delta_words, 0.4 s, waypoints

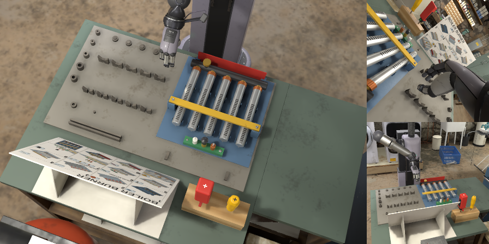R -5 1199 720, -2 100 -7, -29 -7 -95, 18, tips 13 24 104, 20 55 106, 6 55 106, -9 34 55. Base. Camera 1344, 2 92 39, 100 -3 0

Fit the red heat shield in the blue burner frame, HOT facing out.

R left 131 up 12 near 6 tipaway 3 cw 2 tipright 1 open 1t500499500i500500500m500500500r500500500 B500500500
